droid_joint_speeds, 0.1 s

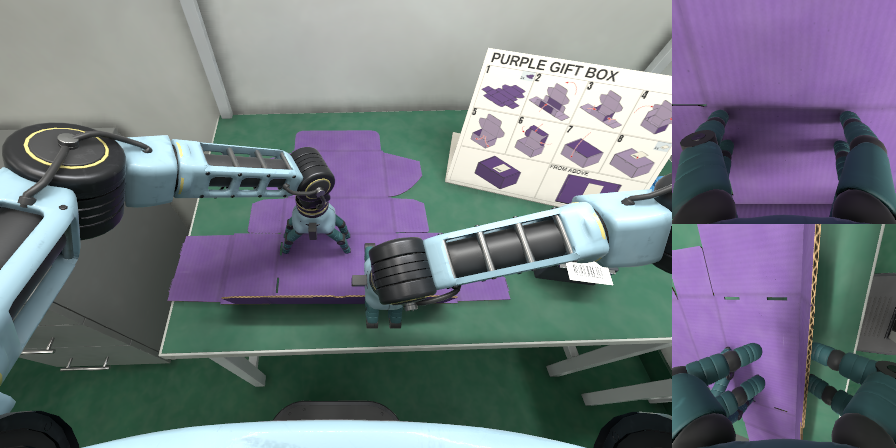R joints 74 35 -108 128 -135 81 101, 349 -77 81, 30 0 -95, -95 0 -30, 38, tips 19 -27 111, 19 27 112, -19 28 112, -19 -27 111. L joints 80 12 -115 74 -92 61 -26, 480 43 16, 0 0 -100, 0 -100 0, 112, tips 19 66 131, 19 -66 131, -19 -67 131, -19 67 131. Torso joints 755. Base. Head 0 57. Camera 121 -1 642, 54 0 -84, 0 -100 0

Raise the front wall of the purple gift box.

[-0.01, -0.04, 0.00, -0.39, -0.19, -0.24, -0.19, 0.68, 0.000, 0.000, 0.000, 0.000, 0.000, 0.000, 0.000, 0.000, 0.000, 0.000, 0.000, 0.000, 0.00, 0.00, 0.00, 0.01, 0.00, 0.00, 0.01, 0.00, 0.000, 0.000, 0.000, 0.000, 0.000, 0.000, 0.000, 0.000, 0.000, 0.000, 0.000, 0.000, 0.000, 0.000, 0.000, 0.00, 0.00, 0.00]
